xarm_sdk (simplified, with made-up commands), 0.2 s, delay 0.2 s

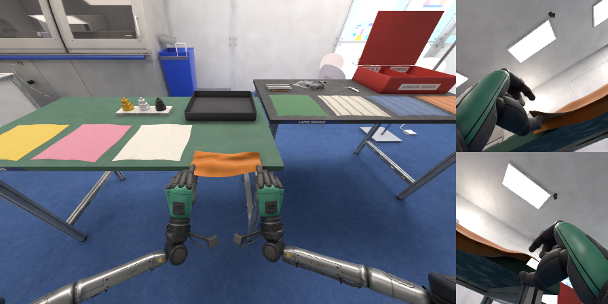R 531 -99 2, 100 9 0, 0 1 100, 26, tips 15 15 125, 15 69 126, 6 43 74, -10 40 66, -21 39 60. L 520 110 18, 99 -10 1, 1 0 -100, 18, tips 15 -22 124, 15 -68 125, 6 -43 74, -10 -40 66, -22 -39 60. Base. Head 0 28. Camera 191 0 394, 75 0 -66, 0 -100 0
right.set_servo_cartesian([531.2, -99.4, 1.8, 90.0, 0.4, 95.4])
right.set_gripper_position(228)
right.move_thumb(14.6, 15.4, 124.7)
right.move_index(14.9, 69.2, 125.7)
right.move_middle(6.5, 43.2, 74.1)
right.move_ring(-9.8, 40.5, 65.9)
right.move_little(-21.0, 38.8, 59.8)
left.set_servo_cartesian([519.8, 109.9, 17.5, -89.2, 0.2, -95.9])
left.set_gripper_position(162)
left.move_thumb(15.1, -22.2, 124.5)
left.move_index(15.1, -67.7, 125.2)
left.move_middle(6.4, -43.1, 74.3)
left.move_ring(-9.9, -40.1, 66.0)
left.move_little(-21.6, -38.8, 59.5)
base.move(0.0, 0.0, 0.0)
head.move(0.0, 28.1)

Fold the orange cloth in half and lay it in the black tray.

right.set_gripper_position(117)
right.move_thumb(15.6, 24.4, 124.7)
right.move_index(16.0, 59.1, 125.8)
right.move_middle(6.4, 43.3, 74.2)
right.move_ring(-9.9, 40.4, 65.2)
right.move_little(-20.8, 38.7, 59.8)
left.set_gripper_position(73)
left.move_thumb(15.2, -30.0, 124.5)
left.move_index(15.1, -61.5, 125.3)
left.move_middle(6.4, -43.2, 74.4)
left.move_ring(-9.9, -40.2, 66.2)
left.move_little(-21.1, -39.2, 59.1)
